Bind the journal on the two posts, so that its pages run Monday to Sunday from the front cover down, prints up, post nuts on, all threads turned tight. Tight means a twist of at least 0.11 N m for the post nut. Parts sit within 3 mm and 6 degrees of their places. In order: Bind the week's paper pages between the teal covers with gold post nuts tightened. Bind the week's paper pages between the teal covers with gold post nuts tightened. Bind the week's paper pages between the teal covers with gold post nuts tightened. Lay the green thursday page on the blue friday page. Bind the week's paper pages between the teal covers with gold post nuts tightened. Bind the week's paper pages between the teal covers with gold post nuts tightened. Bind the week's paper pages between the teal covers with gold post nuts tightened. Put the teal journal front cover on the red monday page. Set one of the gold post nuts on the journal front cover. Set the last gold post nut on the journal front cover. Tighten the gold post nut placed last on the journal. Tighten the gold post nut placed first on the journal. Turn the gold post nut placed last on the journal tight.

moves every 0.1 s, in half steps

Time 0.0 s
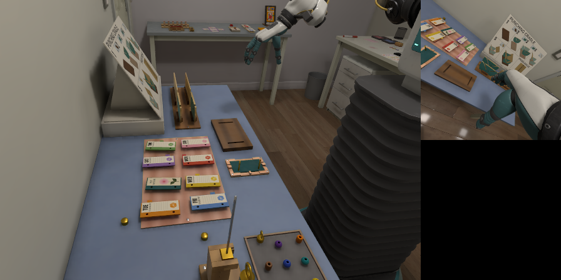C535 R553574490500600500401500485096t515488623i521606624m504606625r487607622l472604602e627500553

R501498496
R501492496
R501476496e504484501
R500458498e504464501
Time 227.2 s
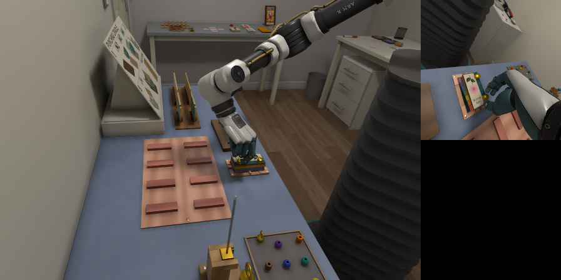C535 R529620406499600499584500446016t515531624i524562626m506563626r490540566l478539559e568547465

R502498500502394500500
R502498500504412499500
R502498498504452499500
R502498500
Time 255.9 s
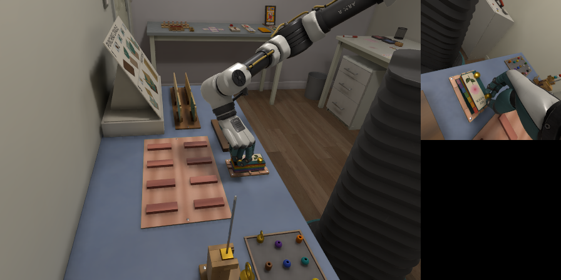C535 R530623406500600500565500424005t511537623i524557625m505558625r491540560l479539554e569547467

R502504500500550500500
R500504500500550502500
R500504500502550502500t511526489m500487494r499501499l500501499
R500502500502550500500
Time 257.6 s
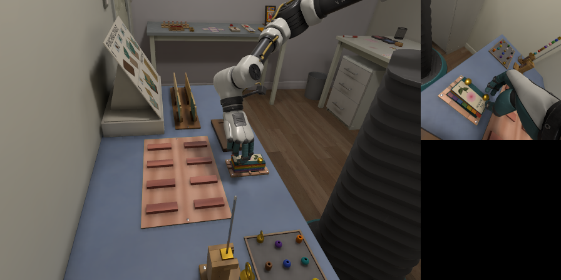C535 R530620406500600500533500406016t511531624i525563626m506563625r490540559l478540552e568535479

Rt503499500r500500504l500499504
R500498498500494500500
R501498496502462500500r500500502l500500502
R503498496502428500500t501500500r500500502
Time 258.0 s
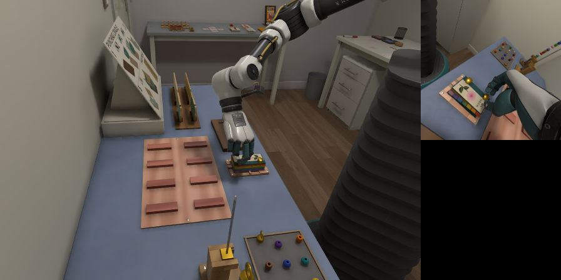C535 R530620406499600500543501410017t514531624i524563626m507563625r490540563l478539557e568538477

R503500496500408498500r500500502l501500502
R500500498500402498500r500500502
R501502496500422498500l500500502
R502506498502458500500l500500501
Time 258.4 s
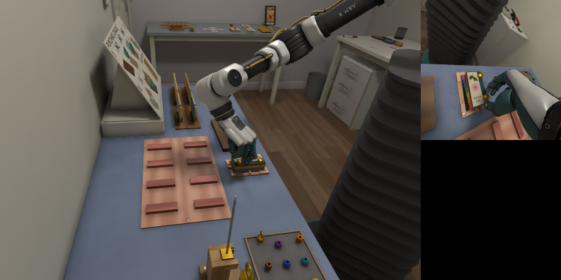C535 R529621405500600499588499453017t515531624i524563626m507563625r490540566l479539559e568551458

R504510501502484500500
R504508503
hold
hold
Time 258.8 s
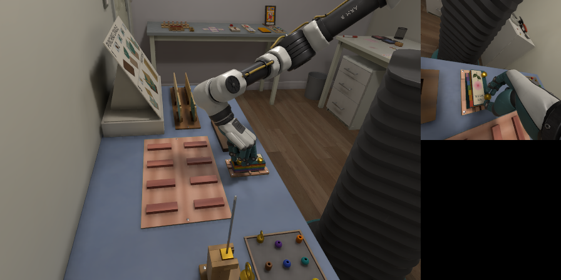C535 R530623405500600500591500459017t515531624i524563626m507563625r490540566l479539559e569553454

hold
R500498500t500504500i500494499m500495500
R498500500
R498502500t500504500i500494500m500495500
R500504500t500504500i499500500m500501500
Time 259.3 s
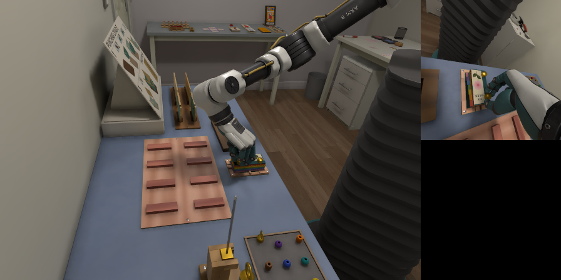C535 R529623405500600500591500459011t515534624i525560626m507560626r490540566l479539559e569553453

Rt500503499i499497499m500497499
R500506502500502502500t502514495i498492497m499491496r500501498l500500498
R500504500500520500500t503524490i497485495m499486494r500500497
R500504502502538500500t504527488i497484494m499486493r500500497l501500497
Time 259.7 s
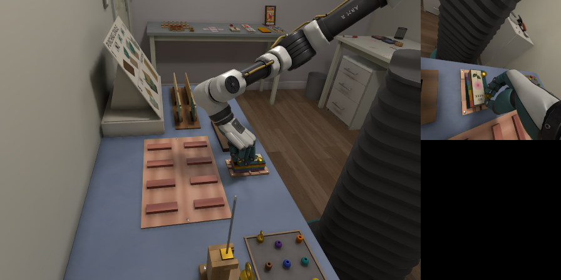C535 R530623405500600500589500454007t515536624i524559626m506558625r490540564l479539558e569553455

R500504502502548502500t504527488i497484494m499486493r500500497
R500504502500552502500r500500497l501501498
R500504500500552502500i496486494r500500497l501501498
R500504500500550502500t508526489r500500497l500500498
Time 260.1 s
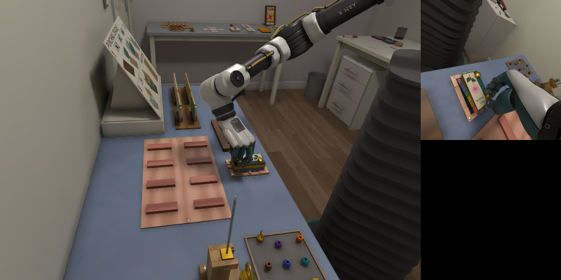C535 R530623406501600500568500427005t510537623i525556625m506559625r490540561l479540555e569548466

R500504500500550502500t510526489l500500498
R500502500500552502500i496488495m499485492r500501497l500500498
R500502500500552502500
R500502500500548500500t513525489m500484492l500501498
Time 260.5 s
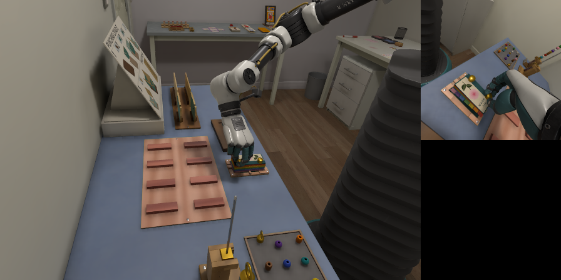C535 R530623406500600500537500407004t508538623i524555624m504559625r491541557l479540552e570540477

R498502498500530500500
Rt515525489r499501499l500501499
R498502498502504502500
hold
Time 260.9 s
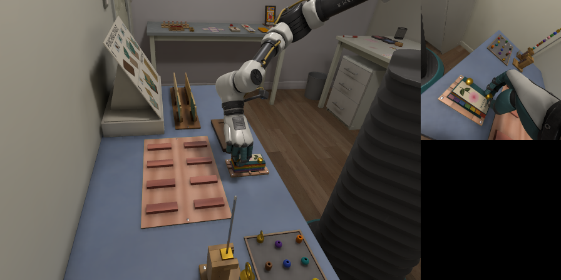C535 R530623406500600500525500403004t508538623i524555624m506560626r490541556l478541551e570538479

Rt516525488m499482490r500502499l500501500
Rt513520492i497491496m499486493r500501500
R498500500500498500500t504507498i499497499m499495498l500499500
R498496500500494500500t499499500i500501500m499501500r500499500l500499500
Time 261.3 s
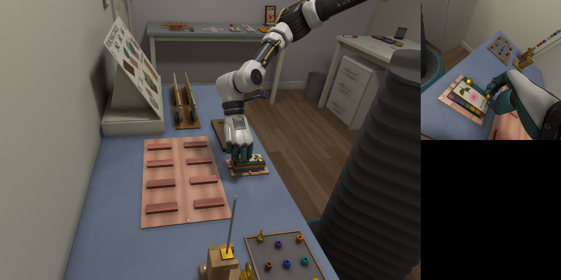C535 R530623406500600500526500404006t508537623i525556625m506560626r490542556l478541551e570538479

R498494498502494500500t500497500i500503500m500503500r500499500
R499492496502494500500t500496500i500504500m500504500
R501484494500494500500
R503478496500492500500
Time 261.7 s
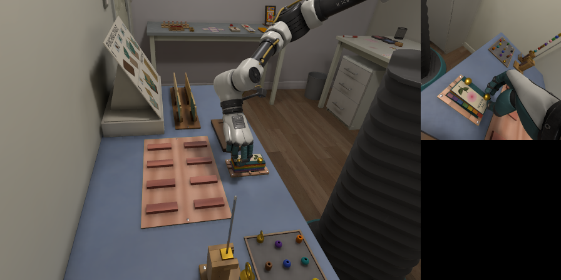C535 R530621406500600500531500405014t508533623i525560625m506564626r490542556l478541551e569538479

R502482498t501499500
Rt504498501i499501500m500499499r500499502l501498502
Rt505498501i499502500r500499506l501499505
Rt505498501r500499505
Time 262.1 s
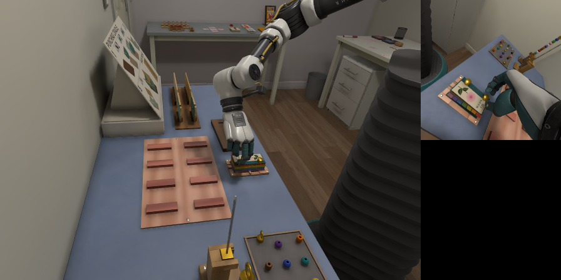C535 R530620406500600500533500406016t512531624i524562625m506564625r490540560l478539555e568536479

R502498498500494500500i500502501l500500503
R502498498500460500500r500500502l500500502
R503498496500426500500r500500502
R501498494500406500500r500500502l501500502
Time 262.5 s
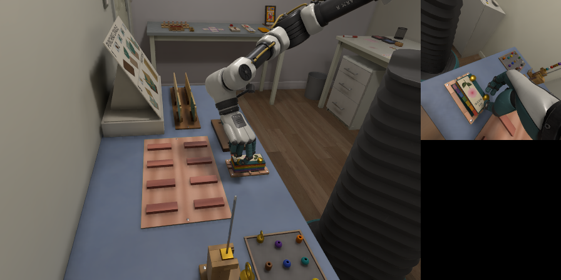C535 R530620406500600500564500423018t514530624i524563626m506564625r490540563l478540557e568542473

R501500496500400500500r500500502
R500504498500424500500r500500502l500500502
R502508498502460498500r500500502
R504508501l500500501
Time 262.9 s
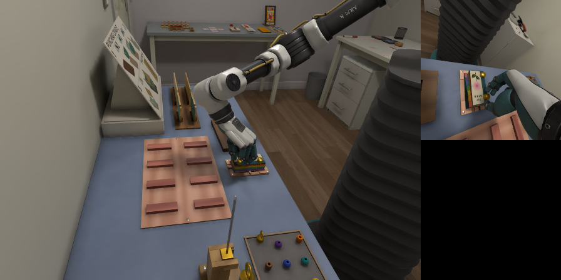C535 R530622405500600500591500459018t514530624i524563626m506564625r490540566l478539559e569552456

R502504500
R502502500500500502500
R502500500
hold
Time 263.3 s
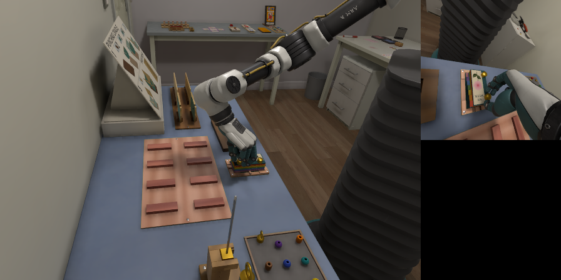C535 R530623405500600500591500459018t514530624i524563626m506564625r490540566l478539560e569553454

hold
R500496500t501501500i500497499m500498500
R498498502t501504500i500494500m500495500
R500500502
R502504500t500504500i500501500m500498500
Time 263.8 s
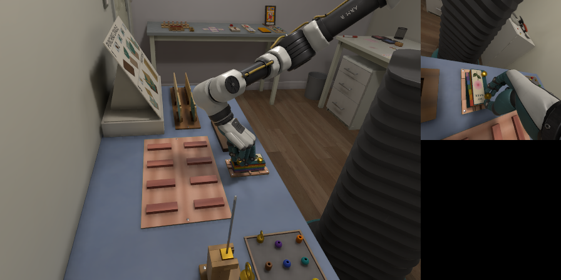C535 R529623405500600500591500459012t515533624i524560626m506560626r490540566l478539560e569553454

Rt500503500m500501499
R500504500502502500500t500504499i499495499m500497499
R500504500500520500500t502515494i498487496m500490496r500500498l501500498
R502504500500540500500t503526488i497481493m499484493r500500497
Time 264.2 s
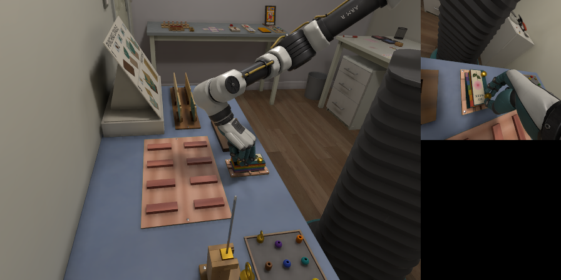C535 R529623405500600500589500454009t515536624i524559626m506559625r490540566l479539559e569553455

R502504502500548500500t504530486i496481493m499485493r500500497l501500497
R502504502500550500500r500500497
R502502502500550502500t507529486m499485492r500500497l500500498
R500504500500550502500i495485494m499484492r500500497l500500498
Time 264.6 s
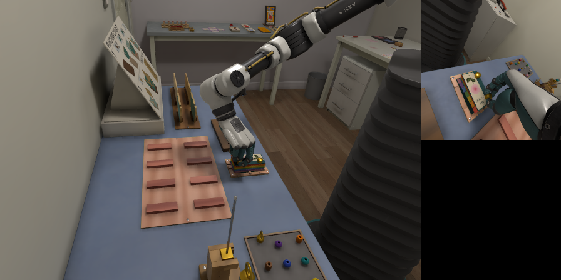C535 R530623406501600500571499430005t511537623i525556625m506559625r490540562l479539556e569547467

R500504500500550500500t510529487r500500497l500500498
R498502500502552500500t512528487i496486494m499483491r500501497l500501498
R498502500502552502500t514529486l500501498
R498502500500548502500
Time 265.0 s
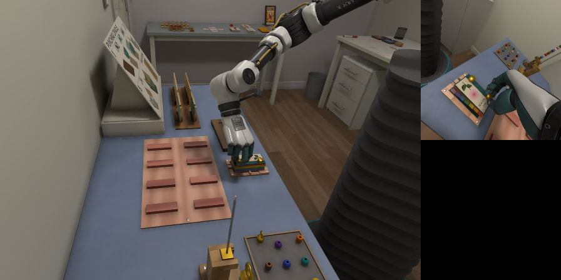C535 R530623406501600500537500407004t509538622i524556625m503558625r490541558l479540553e570541476

R498502498500530502500t514528486i496485493r499501498l500501498
R498502498
hold
Rt515528487r500502499
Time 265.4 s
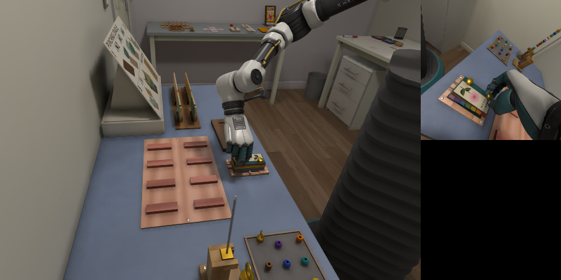C535 R530623406501600500525500403003t509538622i524555625m503558625r490541556l478541551e570538479

Rt512521491i497489495m502487493r500501500
R496500499502498502500t504507498i499496499m501496499
R496496499502496502500t500499500i500501500m500501500r500499500
R497494495500494500500t500497500i500503500m499503500r500499500
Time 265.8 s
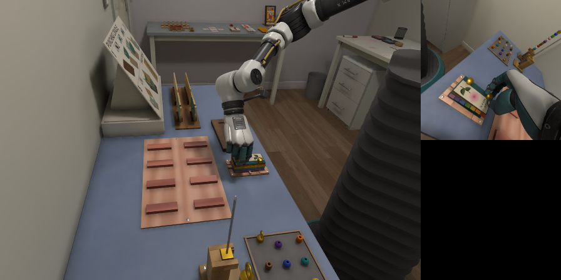C535 R530623406500600500527500404006t509537623i524556625m503560625r490542556l478541551e570538479

R499492494500494500500t500497500i500504500m499503500
R501486494500494500500
R503478496500494500500m500501499
R502482498500496500500m500498500
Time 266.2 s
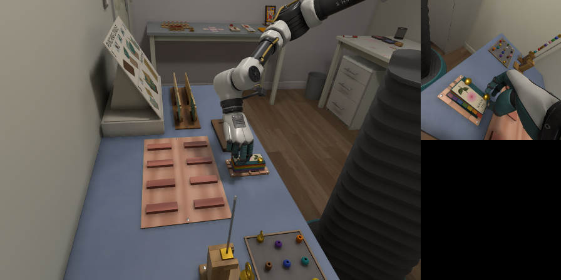C535 R530621406500600500532500405012t509534623i524560625m502563625r490541556l478541551e568536479

R502492498t502498501i500502500m502499500r500499502l500499501
Rt504497501m503500500r500499506l501498505
Rt504497501i500502500r500499505l501498505
R502496498502496500500t503498501m502501500l500499502
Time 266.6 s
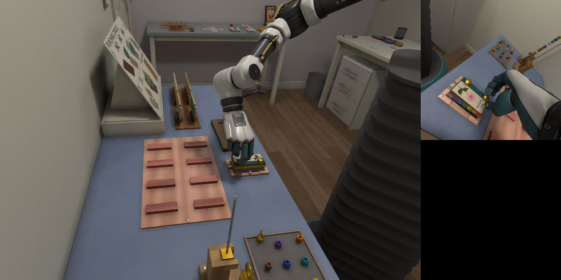C535 R530620406500600500532500405015t513532624i524562625m505562625r490540561l479539555e568535479

R502492498500484500500r500500502l500500502
R504486499500472500500t501500500r500500502
R510486500500466500500t501500500i500501500r500500502l501499502
R516488501500466500500r500500502l500500502
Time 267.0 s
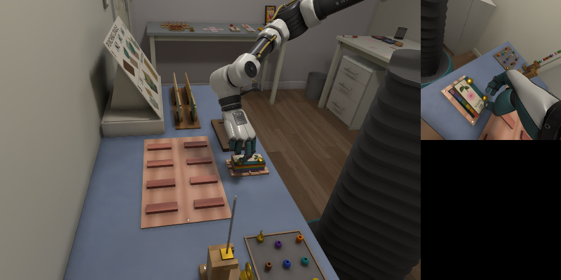C535 R531618406500600500548500412017t514531624i524563625m506563625r490540564l479539557e567537477

R526490501500466500500r500500502l500500502
R532494502502466500500r500500502
R538496505502464500500
R538496505500464500500
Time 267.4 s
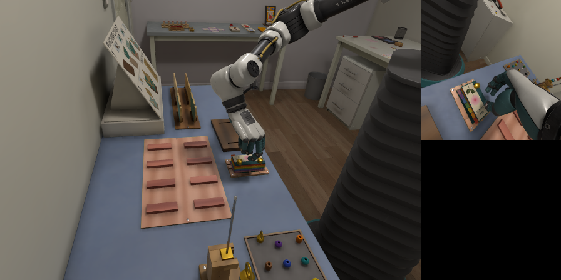C535 R537617407500600500569501427017t515531624i524563625m506563625r490540566l478539559e568539476

R538498505500466500500
R536500505500466500500
R528502503500466500500
R522504500500466498500
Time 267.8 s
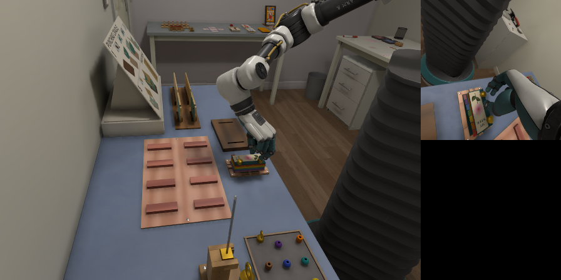C535 R544618408499600499585500448017t515531624i524563625m506563625r490540566l478539559e570543474

R514508501502466498500
R508510500502468500500
R504512499500478500500
R502512498
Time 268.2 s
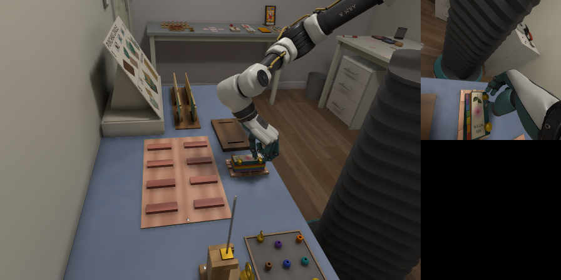C535 R546620408500600500595500467017t515531624i524563625m506563625r490540566l478539559e573550468

R502510498
R502508500
hold
hold
